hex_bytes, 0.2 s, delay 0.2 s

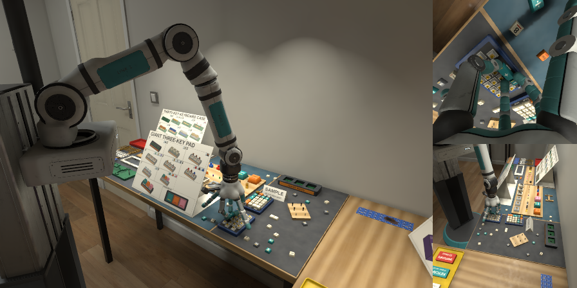R 42 605 870, 0 100 0, 65 0 76, 29, tips 0 -21 147, 109 -35 133, 14 19 146, -13 18 147, -109 -36 133. Base. Camera 644, -1 34 94, 100 2 0

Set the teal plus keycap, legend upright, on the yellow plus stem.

800800800800800800D018007E780580080080D80880E8067F381880780080080D800800800
